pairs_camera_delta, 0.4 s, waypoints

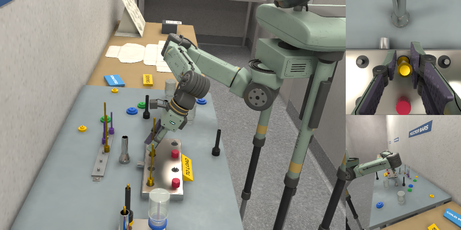R -66 93 1181, -54 74 40, -1 -48 88, 21. Base. Camera 715, 7 -88 -47

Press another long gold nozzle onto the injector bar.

position x=+1 y=-9 z=-5 rotation rx=+0.0 ry=+0.0 rz=+0.0 grip=+1 | base forward=-1 left=+0 turn_left=+0.0
